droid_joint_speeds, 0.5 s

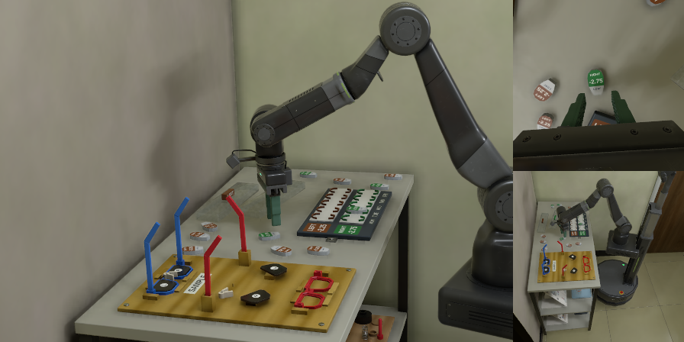R joints -27 38 80 0 63 -17, 551 173 50, -1 -1 -100, 69 -72 0, 40. Torso joints 453. Base. Camera -450 1749 720, 53 -80 -29, -84 -54 -4

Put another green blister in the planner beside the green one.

[-0.02, 0.05, -0.03, 0.00, -0.04, -0.02, 0.64, 0.000, 0.000, 0.000, 0.000]
